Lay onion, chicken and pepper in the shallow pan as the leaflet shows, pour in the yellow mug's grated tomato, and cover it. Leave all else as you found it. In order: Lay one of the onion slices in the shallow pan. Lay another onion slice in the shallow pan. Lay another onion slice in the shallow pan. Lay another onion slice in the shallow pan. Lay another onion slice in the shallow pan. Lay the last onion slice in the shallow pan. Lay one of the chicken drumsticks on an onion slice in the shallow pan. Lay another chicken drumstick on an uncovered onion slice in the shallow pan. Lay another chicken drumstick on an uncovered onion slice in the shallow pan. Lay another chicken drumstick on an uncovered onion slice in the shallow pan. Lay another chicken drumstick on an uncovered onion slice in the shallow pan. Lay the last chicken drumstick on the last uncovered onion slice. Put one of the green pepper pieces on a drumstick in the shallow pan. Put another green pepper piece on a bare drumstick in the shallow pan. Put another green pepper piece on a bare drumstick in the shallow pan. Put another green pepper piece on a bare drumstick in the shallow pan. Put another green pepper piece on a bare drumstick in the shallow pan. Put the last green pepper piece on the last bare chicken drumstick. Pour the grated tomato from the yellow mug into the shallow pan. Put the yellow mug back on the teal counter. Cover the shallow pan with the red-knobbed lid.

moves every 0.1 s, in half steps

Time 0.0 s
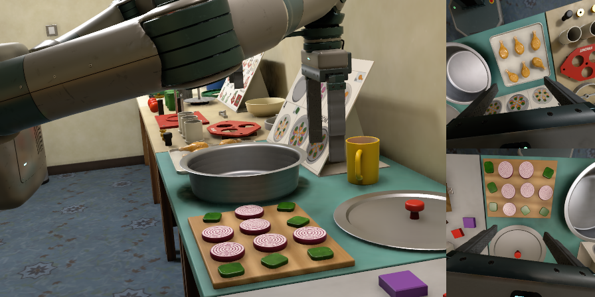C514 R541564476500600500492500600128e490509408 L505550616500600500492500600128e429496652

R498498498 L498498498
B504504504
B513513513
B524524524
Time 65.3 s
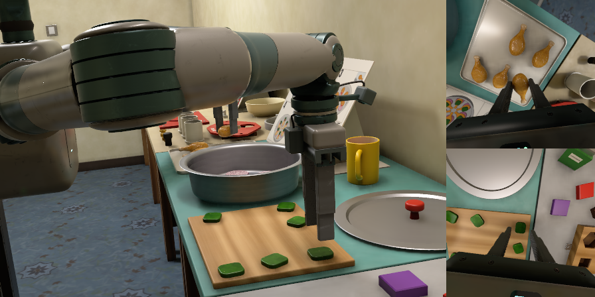C514 R532588443500600500515500401051e475516380 L496584633500600500426500567045e426515682

L490424377500502500500e564448461
L489450355500504500500e580452451
L487468346500506500500e589456443
L487482342498508502500e597462434
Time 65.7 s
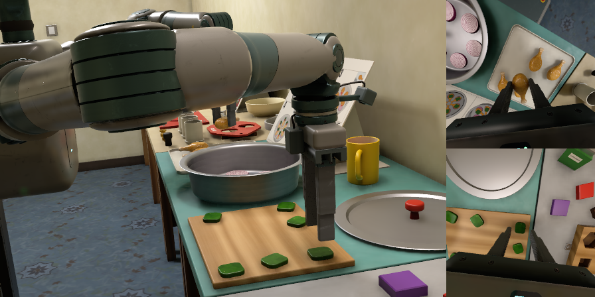C514 R532588443500600500515500401051e475516380 L495576609501600501428500569045e438506674

L485490340498508502500e603466422
L487496340498508500500e604468412
L487500340498506500500e606474403
L487500340498506500500e603474392
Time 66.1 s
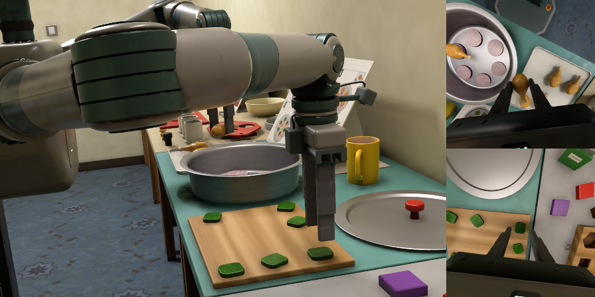C514 R532588443500600500515500401051e475516380 L494575582500600501430499572045e455500660

L487500340498506500500e600476384
L487506340498508500500e596480375
L487510342e588486370
L487522344498506500500e583498363
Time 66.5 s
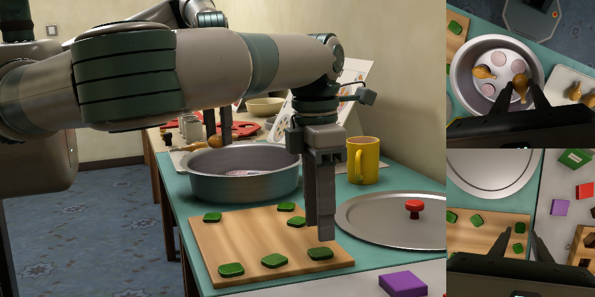C514 R532588443500600500515500401051e475516380 L492576555500600501433499574045e472495639

L488534351e577512364
L488560375498504500500e566530382
L492582406e554546407
L494584447e537550443
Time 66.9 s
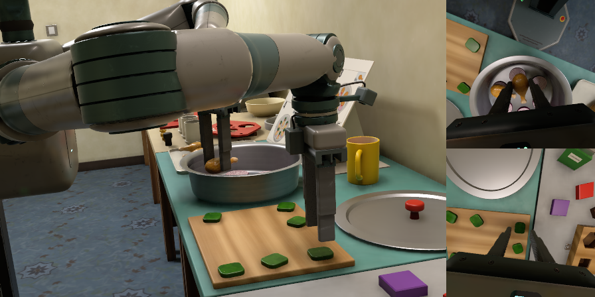C514 R532588443500600500515500401051e475516380 L491587534500600501435499576045e484499617

L497570477
L499546496
L498528502
hold
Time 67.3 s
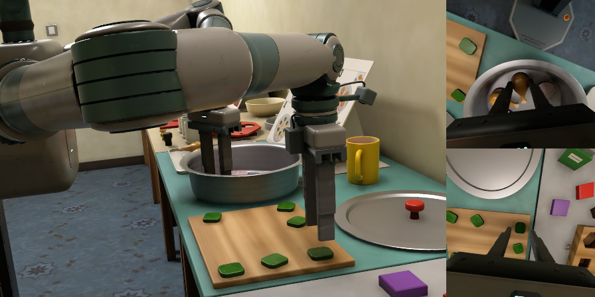C514 R532588443500600500515500401051e475516380 L491595532500600500435500576045e487505614

hold
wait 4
L499500504
hold
hold
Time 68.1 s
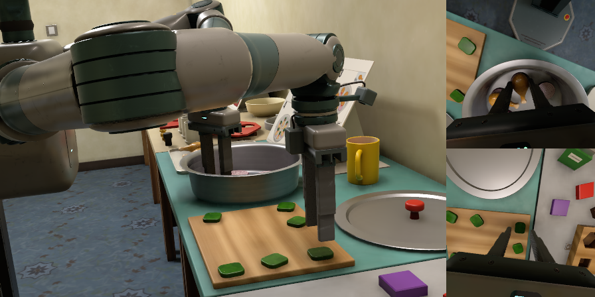C514 R532588443500600500515500401051e475516380 L491596532500600500435500576045e487505614

hold
L498500502500500500519
hold
hold
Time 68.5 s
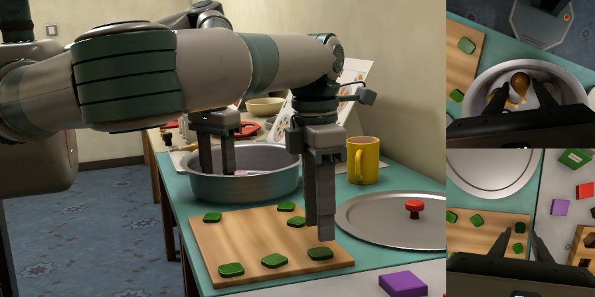C514 R532588443500600500515500401051e475516380 L491596533500600501435500576064e487505614

hold
L498494502
L498476502
L497452506
L494424525
